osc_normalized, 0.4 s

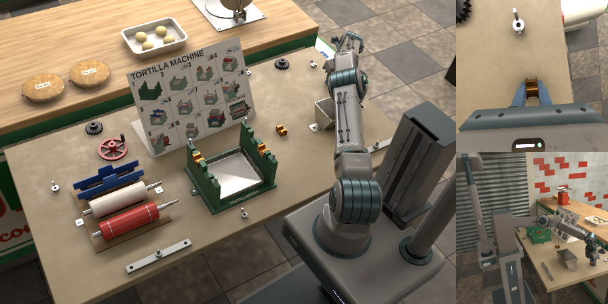R -424 -581 837, -3 -21 -98, -98 18 -1, 23. Base. Camera 746 395 2103, -37 -53 -76, -84 54 4

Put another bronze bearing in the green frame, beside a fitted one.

[0.352, 0.118, 0.199, 0.002, 0.011, 0.016, 1.00, -0.001, 0.000, -0.001]
